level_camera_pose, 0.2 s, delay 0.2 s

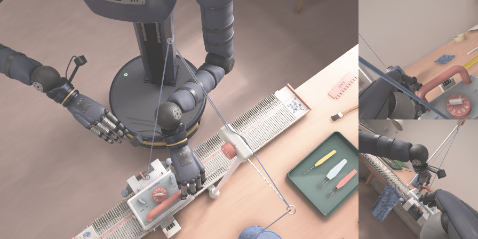R -216 844 298, 35 91 -24, 75 -42 -51, 96, tips 15 -12 123, 21 106 124, 4 106 125, -12 107 122, -28 104 102. L -1 863 111, 4 89 -45, -45 42 79, 5, tips 18 -34 123, 27 -62 125, 4 -46 120, -12 -54 122, -28 -56 109. Camera 1721, -2 94 35, 100 2 0
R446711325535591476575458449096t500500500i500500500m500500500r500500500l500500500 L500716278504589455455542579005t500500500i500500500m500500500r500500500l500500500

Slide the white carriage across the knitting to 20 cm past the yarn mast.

R446711324535591476575458449096t500501500r500499500 L490715270504588454456543579000t504466483i492525489m500499500r500501500l500501500
